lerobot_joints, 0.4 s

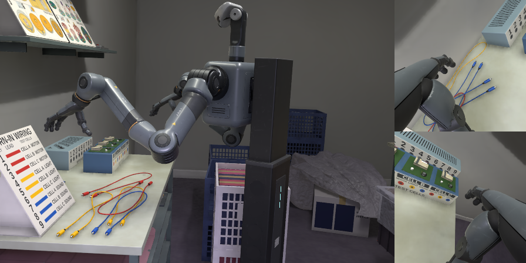R joints 15 12 -13 131 8 -106 17, 505 -180 1042, -1 0 -100, 99 12 -1, 96, tips 17 -37 106, 32 130 107, 6 131 107, -20 131 104. L joints -1 42 20 122 41 -90 12, 492 455 1037, 0 0 -100, -99 -11 0, 96, tips 17 37 106, 32 -130 106, 6 -131 108, -21 -131 104. Torso joints 706. Base. Camera -675 1522 1307, 50 -85 -16, -86 -51 4
{"right_j1.pos": 14.8, "right_j2.pos": 12.1, "right_j3.pos": -12.9, "right_j4.pos": 131.4, "right_j5.pos": 8.0, "right_j6.pos": -106.0, "right_j7.pos": 17.2, "right_grip.pos": 100, "right_thumb_x.pos": 16.6, "right_thumb_y.pos": -36.7, "right_thumb_z.pos": 106.3, "right_index_x.pos": 31.8, "right_index_y.pos": 129.8, "right_index_z.pos": 106.5, "right_middle_x.pos": 5.6, "right_middle_y.pos": 130.9, "right_middle_z.pos": 107.5, "right_ring_x.pos": -20.5, "right_ring_y.pos": 130.7, "right_ring_z.pos": 104.0, "left_j1.pos": -0.6, "left_j2.pos": 41.7, "left_j3.pos": 20.3, "left_j4.pos": 122.0, "left_j5.pos": 41.4, "left_j6.pos": -89.8, "left_j7.pos": 12.5, "left_grip.pos": 100, "left_thumb_x.pos": 16.6, "left_thumb_y.pos": 36.5, "left_thumb_z.pos": 106.4, "left_index_x.pos": 31.8, "left_index_y.pos": -129.9, "left_index_z.pos": 106.4, "left_middle_x.pos": 5.6, "left_middle_y.pos": -130.9, "left_middle_z.pos": 107.6, "left_ring_x.pos": -20.5, "left_ring_y.pos": -131.1, "left_ring_z.pos": 103.5, "t1.pos": 705.9, "forward.pos": 0.0, "left.pos": 0.0, "turn_left.pos": 0.0}

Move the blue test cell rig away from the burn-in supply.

{"right_j1.pos": 26.7, "right_j2.pos": 13.6, "right_j3.pos": -14.1, "right_j4.pos": 111.3, "right_j5.pos": 16.1, "right_j6.pos": -94.7, "right_j7.pos": 13.4, "right_grip.pos": 100, "right_thumb_x.pos": 16.7, "right_thumb_y.pos": -37.1, "right_thumb_z.pos": 105.9, "right_index_x.pos": 31.8, "right_index_y.pos": 129.9, "right_index_z.pos": 106.5, "right_middle_x.pos": 5.6, "right_middle_y.pos": 130.7, "right_middle_z.pos": 107.9, "right_ring_x.pos": -20.6, "right_ring_y.pos": 130.7, "right_ring_z.pos": 104.0, "left_j1.pos": 7.7, "left_j2.pos": 38.9, "left_j3.pos": 2.6, "left_j4.pos": 123.5, "left_j5.pos": 25.9, "left_j6.pos": -92.8, "left_j7.pos": 31.2, "left_grip.pos": 100, "left_thumb_x.pos": 16.7, "left_thumb_y.pos": 36.2, "left_thumb_z.pos": 106.3, "left_index_x.pos": 31.8, "left_index_y.pos": -129.6, "left_index_z.pos": 106.8, "left_middle_x.pos": 5.6, "left_middle_y.pos": -131.0, "left_middle_z.pos": 107.5, "left_ring_x.pos": -20.6, "left_ring_y.pos": -131.1, "left_ring_z.pos": 103.4, "t1.pos": 706.3, "forward.pos": 0.0, "left.pos": 0.0, "turn_left.pos": 0.0}
